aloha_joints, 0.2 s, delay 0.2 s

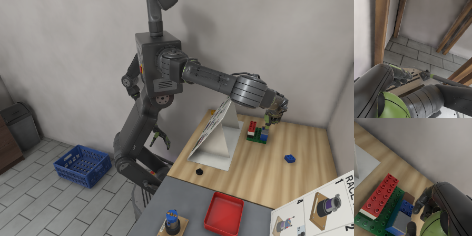R joints 87 64 -115 95 108 -29 -33, 479 -285 857, -1 0 -100, 64 76 -1, 5, tips 17 32 107, 18 62 109, 6 44 74, -10 40 66, -21 39 60. L joints -37 25 -28 68 130 -33 -81, -9 111 556, -35 -70 -63, -94 27 21, 96, tips 15 12 123, 21 -106 124, 4 -106 125, -12 -107 122, -28 -104 102. Torso joints 449. Base. Camera -156 -1000 1464, 21 83 -53, 96 -27 -4
[-0.652, 0.436, -0.489, 1.189, 2.271, -0.570, -1.413, 1.00, 0.015, 0.012, 0.123, 0.021, -0.106, 0.124, 0.004, -0.106, 0.125, -0.012, -0.107, 0.122, -0.028, -0.104, 0.102, 1.511, 1.110, -2.004, 1.652, 1.880, -0.507, -0.583, 0.06, 0.017, 0.032, 0.107, 0.018, 0.062, 0.109, 0.006, 0.044, 0.074, -0.010, 0.040, 0.066, -0.021, 0.039, 0.060, 0.449, 0.000, 0.000, 0.000]

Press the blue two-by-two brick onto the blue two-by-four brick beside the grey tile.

[-0.651, 0.435, -0.488, 1.189, 2.271, -0.570, -1.413, 1.00, 0.015, 0.012, 0.123, 0.021, -0.106, 0.124, 0.004, -0.106, 0.125, -0.013, -0.107, 0.122, -0.028, -0.104, 0.102, 1.510, 1.108, -2.002, 1.650, 1.882, -0.508, -0.584, 0.08, 0.018, 0.029, 0.111, 0.017, 0.066, 0.114, 0.006, 0.044, 0.078, -0.010, 0.040, 0.066, -0.021, 0.039, 0.059, 0.449, 0.000, 0.000, 0.000]
